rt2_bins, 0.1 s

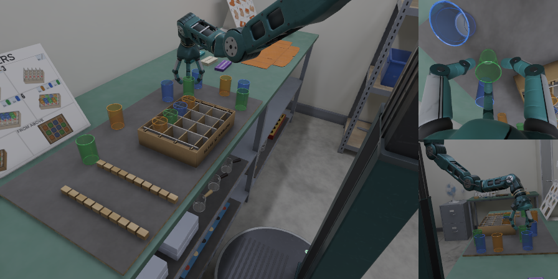R 598 -272 86, -1 0 -100, -54 84 0, 55, tips 0 -36 152, 31 18 152, -31 18 152. Base. Camera 57 622 569, 34 -72 -61, -88 -47 5

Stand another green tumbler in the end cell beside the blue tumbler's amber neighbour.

0 128 128 127 128 128 128 172 128 129 128 128 128 128 128 128 128 128 128 128
